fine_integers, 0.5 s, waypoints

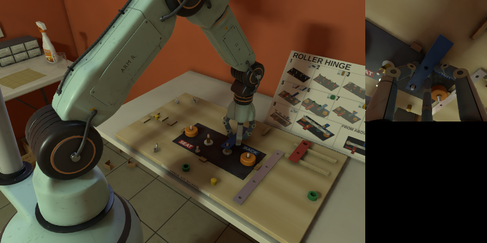R 492 -111 60, 0 4 -100, 0 -100 -4, 34, tips 0 -24 149, 19 17 147, -21 16 147. Base. Camera -188 -453 650, 62 54 -57, 64 -77 -4
49215,-11070,6018,-31006,50,45,3430,0,-2434,14902,1870,1676,14658,-2080,1560,14684,0,0,0

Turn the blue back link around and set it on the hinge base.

49246,-11079,5028,-31006,48,24,1948,0,-796,14244,1692,660,14467,-1783,474,14431,-20,13,0
